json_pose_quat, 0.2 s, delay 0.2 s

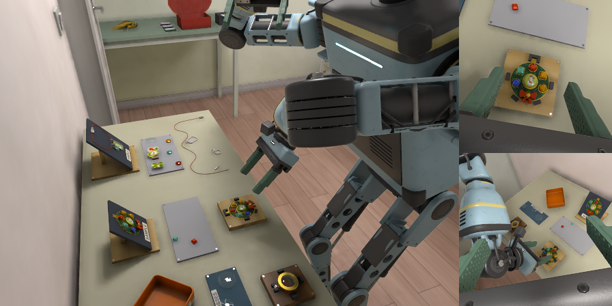R 350 -124 1253, 43 73 -53, 85 -52 -2, 110. L 387 11 910, 64 3 -76, 5 -100 1, 70. Camera 625 614 1429, -24 -79 -56, -96 29 0
{"right": {"position": [0.350, -0.124, 1.253], "rotation": [0.246, -0.765, -0.422, -0.420], "gripper": 0.110}, "left": {"position": [0.387, 0.011, 0.910], "rotation": [0.006, -0.939, -0.027, -0.344], "gripper": 0.070}}

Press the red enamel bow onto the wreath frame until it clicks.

{"done": true}
